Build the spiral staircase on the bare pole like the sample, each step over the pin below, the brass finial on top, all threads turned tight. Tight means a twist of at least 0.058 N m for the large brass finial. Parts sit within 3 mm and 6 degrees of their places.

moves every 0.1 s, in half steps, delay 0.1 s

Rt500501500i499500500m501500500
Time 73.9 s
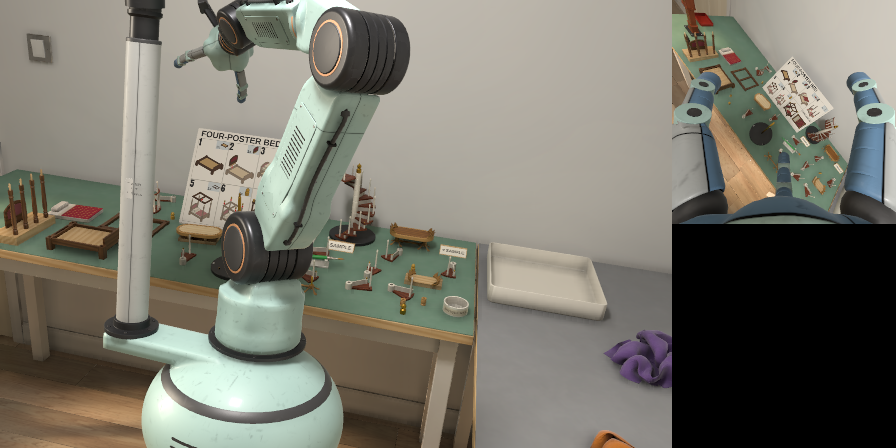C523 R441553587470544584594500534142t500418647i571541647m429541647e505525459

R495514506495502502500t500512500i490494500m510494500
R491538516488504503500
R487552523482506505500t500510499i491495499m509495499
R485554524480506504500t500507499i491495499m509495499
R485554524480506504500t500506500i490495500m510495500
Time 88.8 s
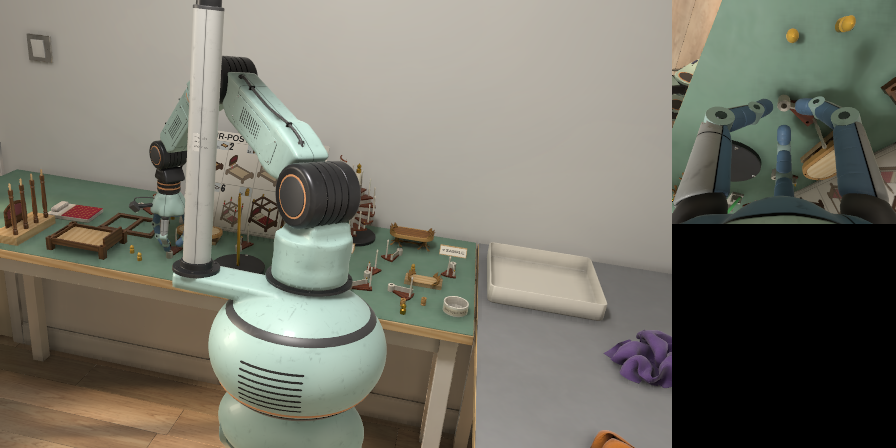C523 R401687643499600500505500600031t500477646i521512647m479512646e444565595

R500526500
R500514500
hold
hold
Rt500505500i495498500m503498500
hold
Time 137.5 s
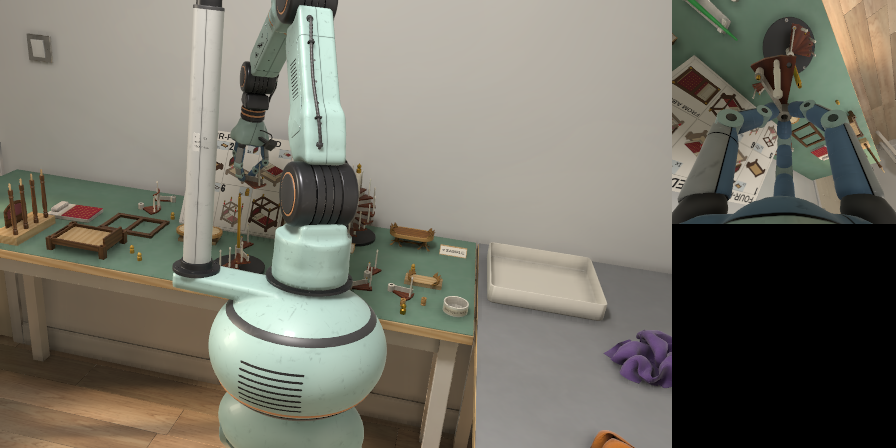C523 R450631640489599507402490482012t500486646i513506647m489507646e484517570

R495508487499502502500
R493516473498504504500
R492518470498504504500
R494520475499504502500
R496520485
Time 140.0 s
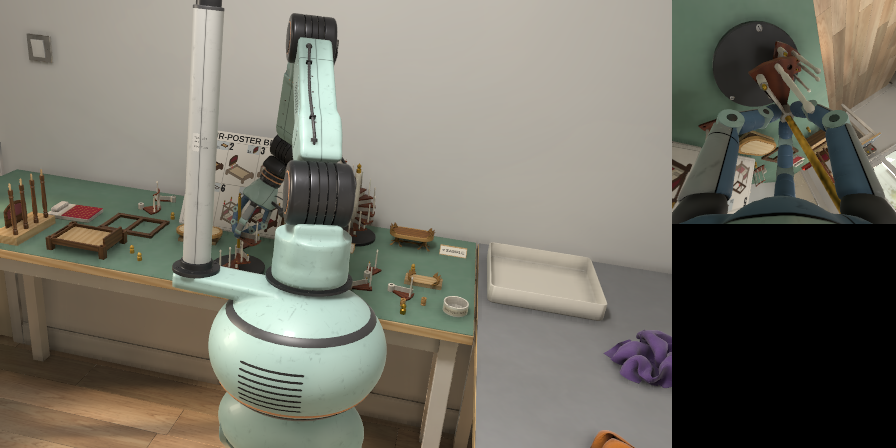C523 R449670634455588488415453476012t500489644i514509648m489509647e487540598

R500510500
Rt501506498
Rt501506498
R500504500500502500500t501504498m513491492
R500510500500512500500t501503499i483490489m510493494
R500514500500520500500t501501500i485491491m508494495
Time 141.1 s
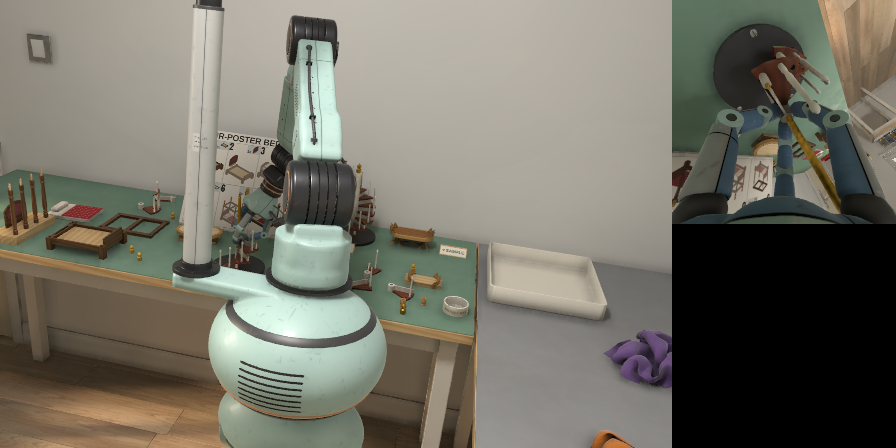C523 R449673634453588495412453489013t500487645i514509648m489509646e488541598

R500504500500496500500
R500510500500494500500i490494495m505498498
R499510502
R501508503500498500500i491494495m505498498
hold
hold
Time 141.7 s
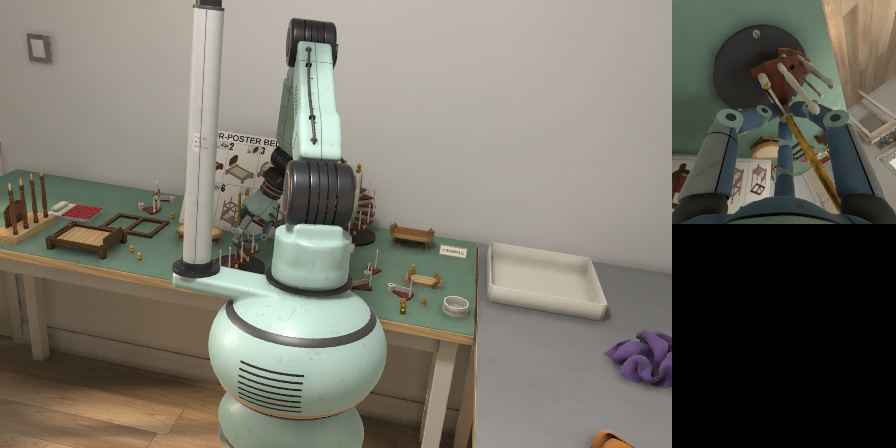C523 R449675634454588493413453486014t500486645i514509647m489509647e487543599

R500502500
hold
Ri493496497m503498499
Ri498499499m501499500
Rt500499500i501501500m499501500
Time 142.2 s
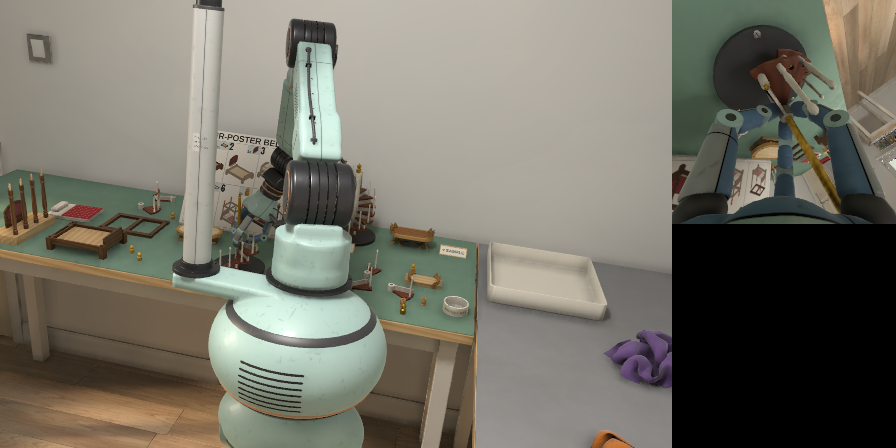C523 R449675634454588493413453486015t500486645i515509648m488509647e487543600

Rt500496500i503502500m497502500
hold
R500500500i502501500
Rm497501500
Rt500498501i500499500m497500500
R500498500i499499499
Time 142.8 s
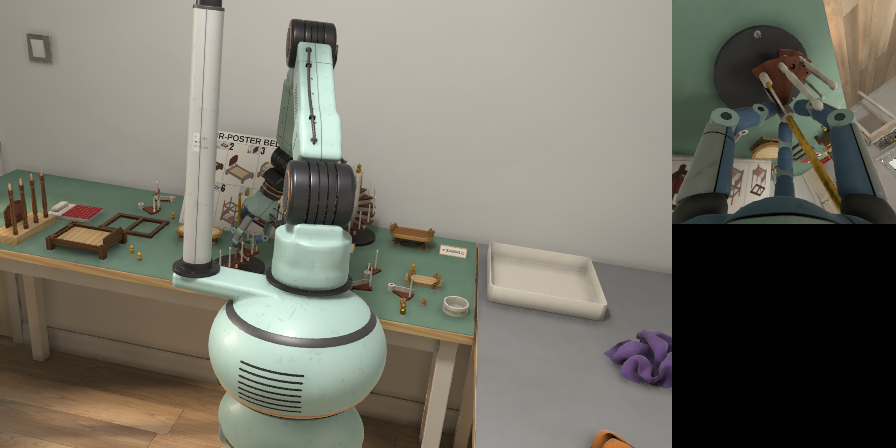C523 R450676634454588493413453486023t500482646i518511648m484511647e487543600

R502486501
R504472500t500498500i501500499m498500499
R509458500m499500500
R514450502t500496500i503502500m497501500
R522442505
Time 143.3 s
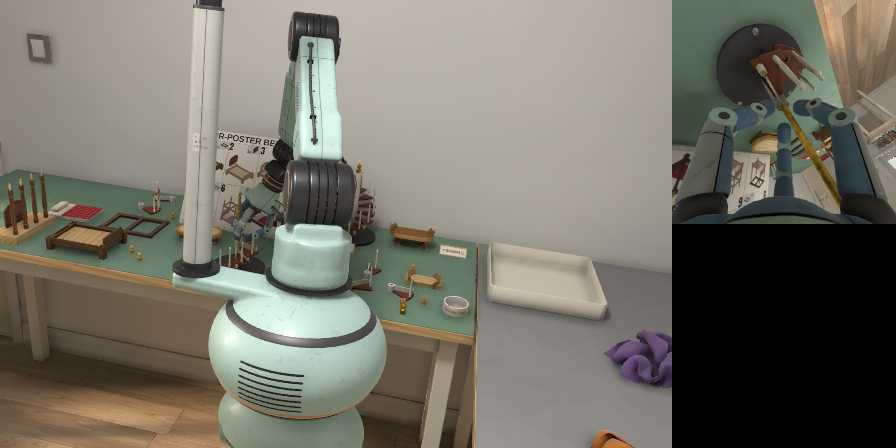C523 R451667634454588494413453486027t500479646i519511647m482511647e489537595

R531442505499498497500
R555458499505492485500
R579480494510488469500
R588488494511484461500
R590494495512482459500
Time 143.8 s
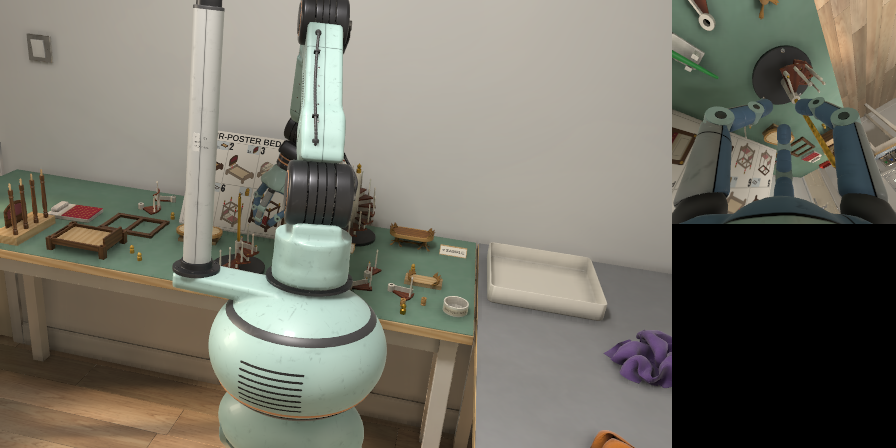C523 R469657633472596496407471476031t500476646i520512647m480511647e493527585

R588510494509484460500
R581530495508484464500
R558560498506488472500
R533576500504494482500
R516554498
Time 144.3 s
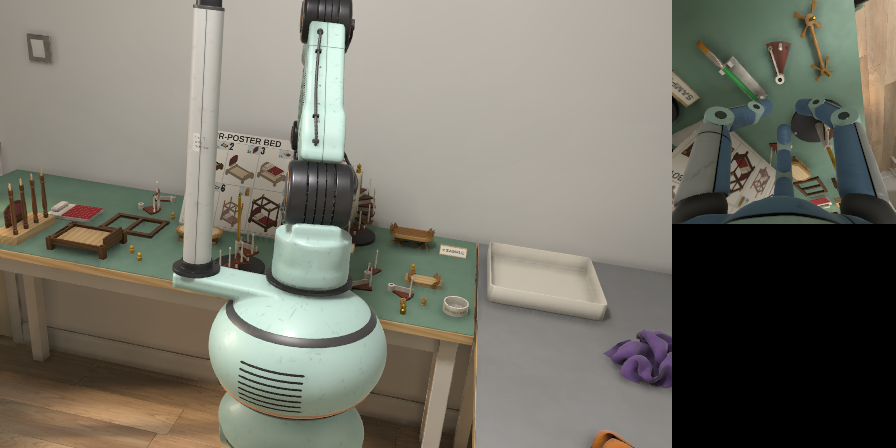C523 R488668632499600500407499464031t500476646i520512647m480511647e494530589

R505520498
hold
hold
R497526501498498499500
R497550501498496499500
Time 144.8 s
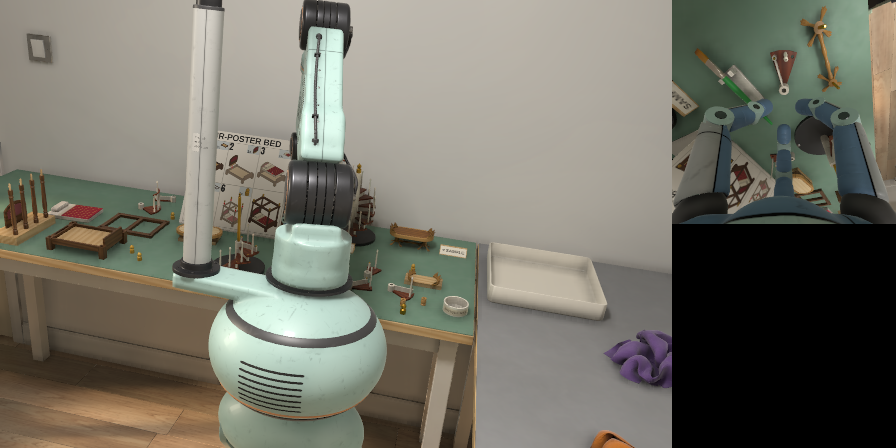C523 R488673632500600500407500464031t500476646i520512647m480511647e493533592

R499558502
R500556500
R500552500
R500544500
R500536500
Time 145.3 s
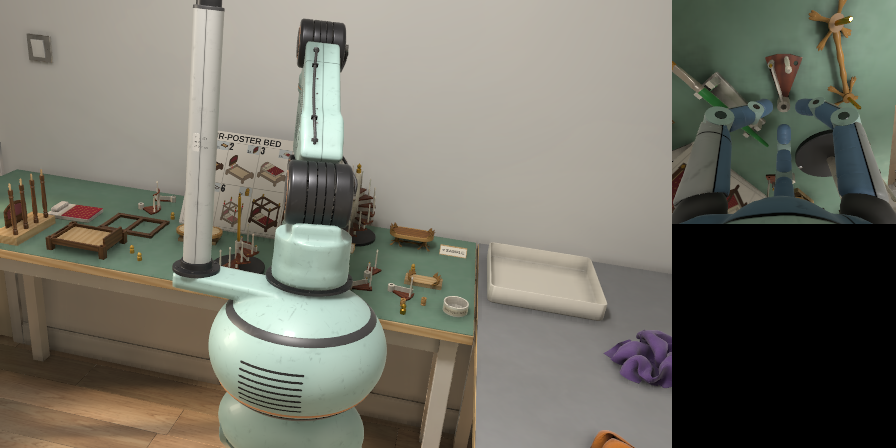C523 R488688632500600499407500463031t500476646i520512647m480511647e493544601

R500524500
R500514500
hold
hold
Rt500505500i496497500m505497500
hold
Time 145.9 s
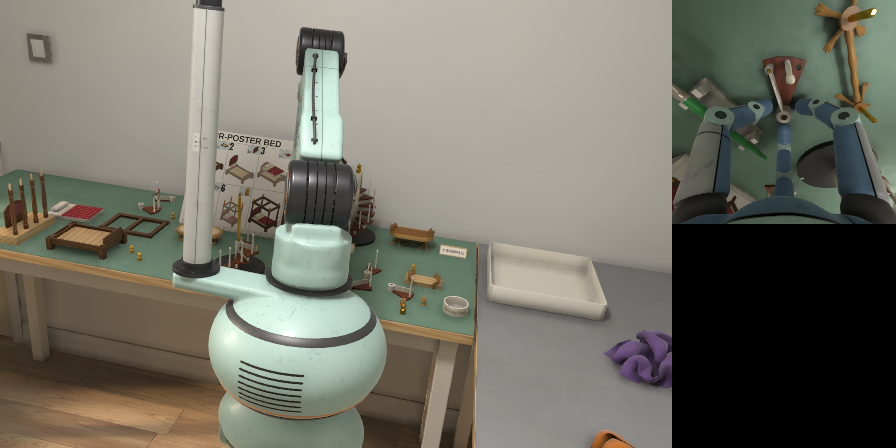C523 R488691632500600500407500463031t500477646i520512647m480511647e492547603

Rt500505500i495497500m505497500
Rt500505500i495497500m505497500
Rt500504500i495497500m505497500
Rt500505500i495497500m505497500
Rt500501500i498499499m502499499
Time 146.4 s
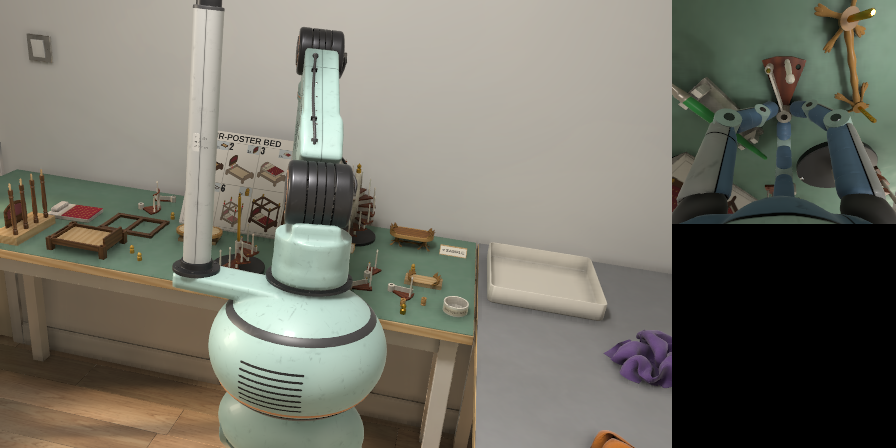C523 R488691632500600500407500463015t500484647i514508647m487507647e492547603

Rt500505497i493496495m507496495
Rt500510495i487492492m513492492
Rt500513494i483490490m517490490
R500498500t500512494i484491491
R500486500m515492491
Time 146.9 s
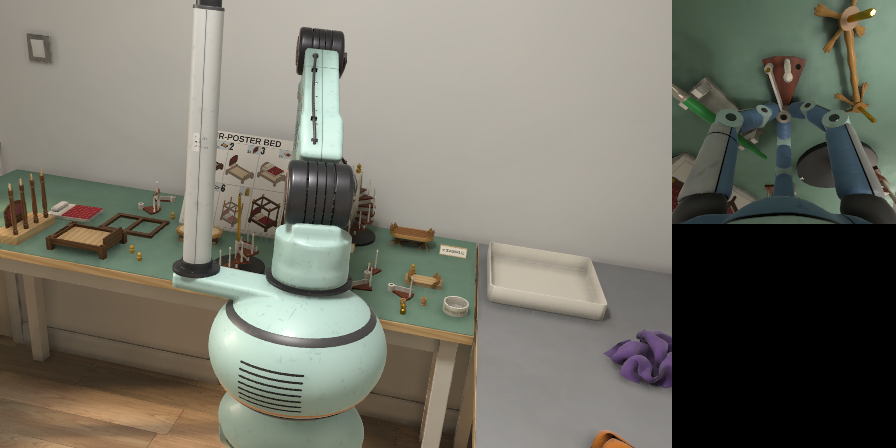C523 R488691632500600500407500463012t500486646i512507646m489506646e492547603

R500470500
R500448500
R500430500
R500422500
R500424500
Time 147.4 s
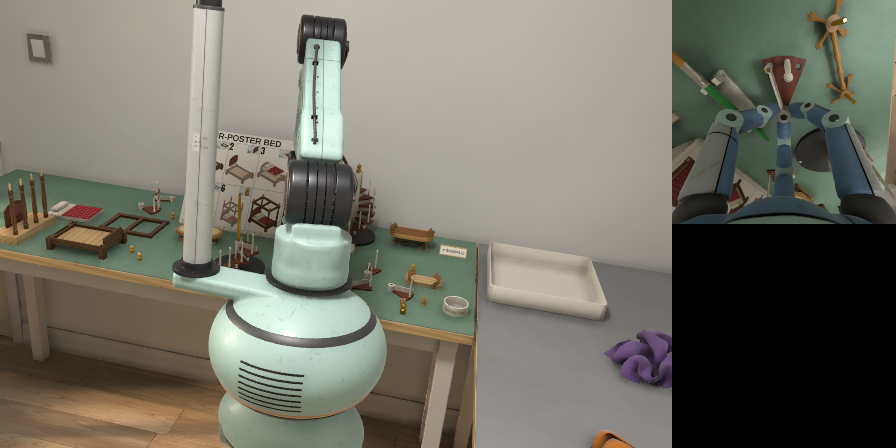C523 R488678632500600500407500463012t500486646i512507646m489506646e493535594

R500456500
R500484500
hold
hold
R497456501
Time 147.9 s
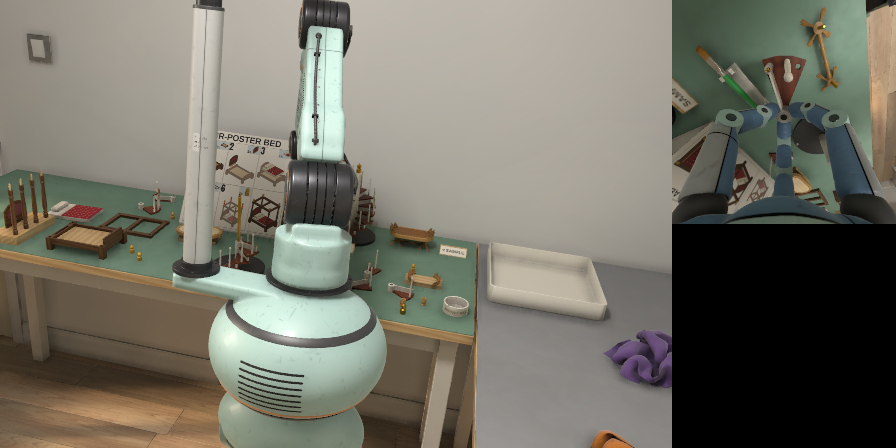C523 R488670632500600500407500462012t500486646i512507646m489506646e493531590

R492410503500498500500
R479392504500494500500
R462402507500488500500
R438418516500482500500
R421432519500478500500
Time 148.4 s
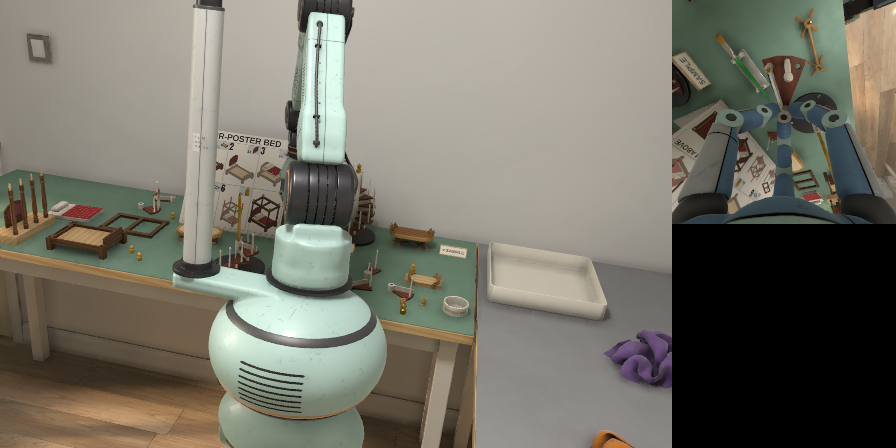C523 R481646634500600501410500457012t500486646i512507646m489506646e491519575

R410450521501476498500
R402462524501472498500
R397472524500472500500
R397476524500472500500
R399476525500472500500
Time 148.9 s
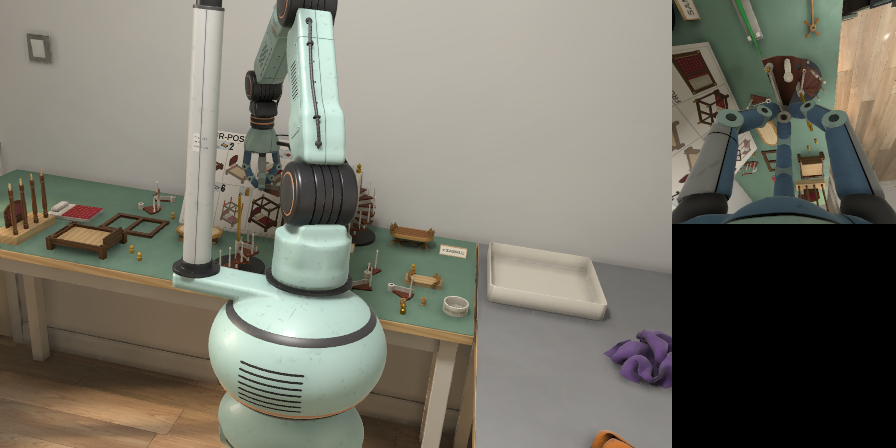C523 R455634640502600501423502436012t500486646i512507646m489506646e481521575

R405476521500474500500i485490491m514491491
R442486511500484500500
R480496504
hold
R502500501501500503500
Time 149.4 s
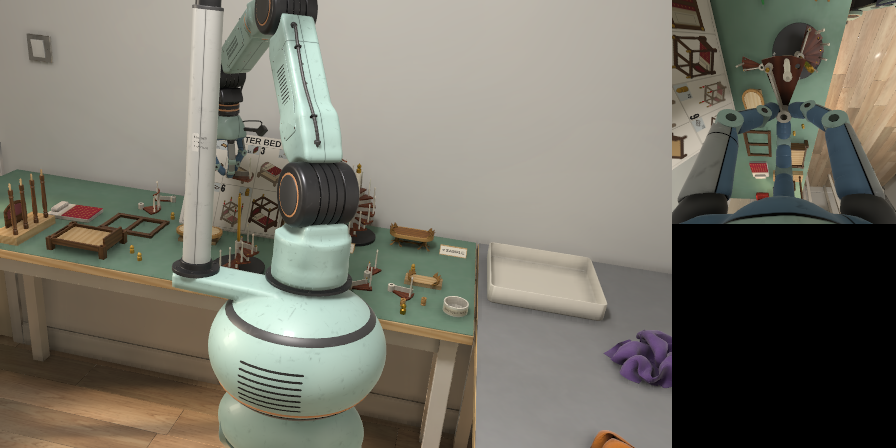C523 R439631644503600501434503425012t500486646i512507646m489506646e475524577

R500500500
hold
R502500496
R510504487
R520510476500502500500
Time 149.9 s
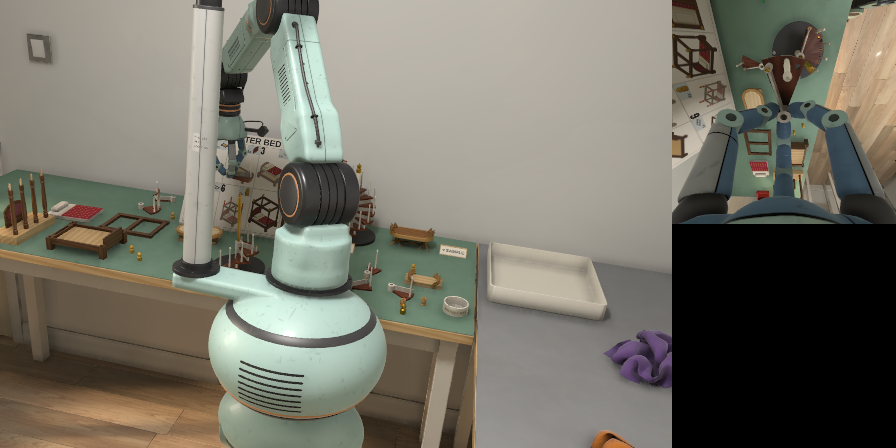C523 R440631643502600502434502425012t500486646i512507646m489506646e476523576

R524512471
R525512469500502500500
R523512469
R521512472500502500500t500513493
R515514481
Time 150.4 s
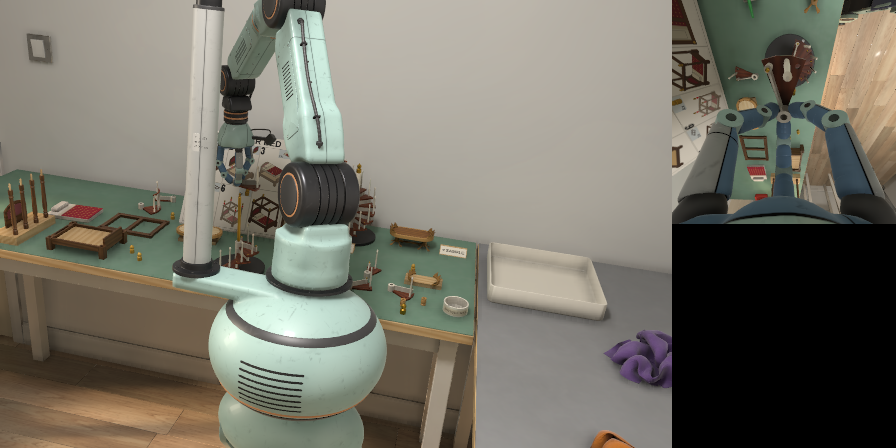C523 R446634635501600502433502426012t500486646i512507646m489506646e479519572

R508518488498502499500
R502518496
R500518500
R500516500
R500516500
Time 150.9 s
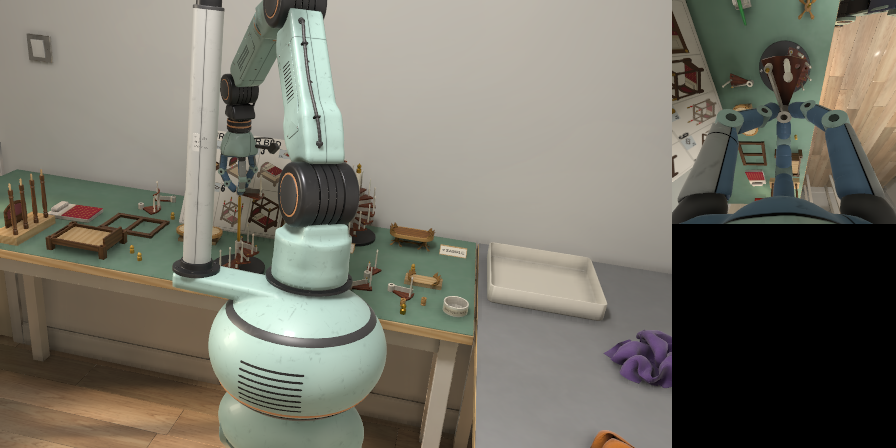C523 R447639633502600501432502427012t500486646i512507646m489506646e478520574

R500520500
R500524500
R501530503494498504500
R501532503487494509500
R502534505479492517500
